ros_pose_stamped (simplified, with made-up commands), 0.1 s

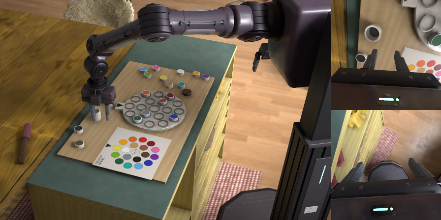R 376 -24 87, 27 1 -96, 1 -100 -1, 110. L 200 677 63, 0 -1 -100, -34 -94 1, 42. Base. Camera -1139 719 1100, 78 -16 -61, -19 -98 2
right_pose: {position: {x: 0.3757, y: -0.0244, z: 0.0867}, orientation: {x: -0.990, y: -0.003, z: -0.138, w: 0.006}}
right_gripper: {position: 0.1100}
left_pose: {position: {x: 0.1999, y: 0.6769, z: 0.0633}, orientation: {x: 0.985, y: -0.174, z: -0.002, w: 0.003}}
left_gripper: {position: 0.0418}
base: {forward: 0.0000, left: 0.0000, turn_left: 0.000}

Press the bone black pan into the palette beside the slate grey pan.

right_pose: {position: {x: 0.3757, y: -0.0245, z: 0.0866}, orientation: {x: -0.990, y: -0.003, z: -0.138, w: 0.005}}
left_pose: {position: {x: 0.1942, y: 0.7253, z: 0.0568}, orientation: {x: 0.985, y: -0.174, z: -0.001, w: -0.001}}
base: {forward: -0.0001, left: 0.0001, turn_left: 0.000}
